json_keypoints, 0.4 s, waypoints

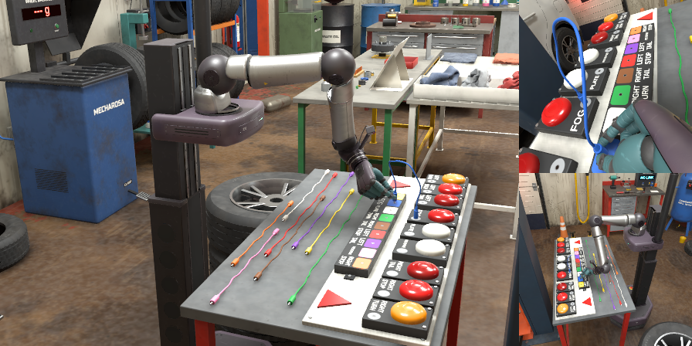R 553 169 63, 80 13 -58, 3 -98 -19, 0, tips 10 36 124, 16 57 126, 7 45 63, -11 43 56, -22 42 51. Base. Camera 877 -1640 764, -37 87 -33, 92 38 -2
{"arm": {"points": [456.7, 153.0, 133.6, 552.5, 178.8, 65.3, 553.0, 159.2, 61.6], "thumb": [10.0, 35.8, 124.1], "index": [15.9, 56.6, 126.0], "middle": [6.7, 45.0, 62.9], "ring": [-10.6, 42.8, 55.7], "little": [-22.1, 42.1, 50.7]}, "base": [0.0, 0.0, 0.000]}

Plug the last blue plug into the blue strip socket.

{"arm": {"points": [455.7, 156.4, 127.9, 551.0, 179.4, 57.9, 551.5, 159.5, 55.0], "thumb": [13.1, 56.6, 116.3], "index": [20.3, 36.5, 117.0], "middle": [6.7, 44.9, 63.1], "ring": [-10.3, 42.9, 55.9], "little": [-21.7, 42.2, 50.7]}, "base": [-0.2, 0.1, 0.000]}
